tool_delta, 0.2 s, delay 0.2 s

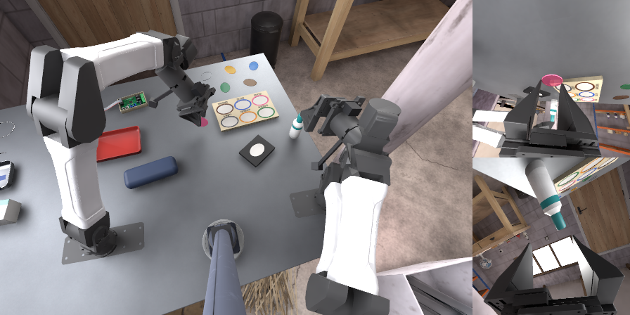R 217 510 411, -26 26 93, -95 -26 -20, 75. L -114 580 451, 52 84 -17, 30 1 96, 35. Camera 627, 0 88 48, 100 0 0

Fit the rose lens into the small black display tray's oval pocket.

L438488533481507465499
